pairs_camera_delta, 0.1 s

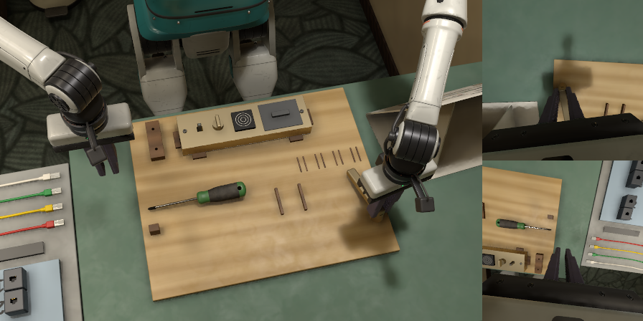R -245 11 1045, -2 46 89, -98 17 -11, 13. L 276 94 1136, -1 48 88, -92 35 -20, 19. Base. Camera 1904, 3 -45 -89

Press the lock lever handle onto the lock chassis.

R: position x=+0 y=+0 z=+0 rotation rx=+0.1 ry=+0.0 rz=+0.0 | L: position x=-5 y=-6 z=-6 rotation rx=+0.0 ry=-0.1 rz=+0.0 grip=-9
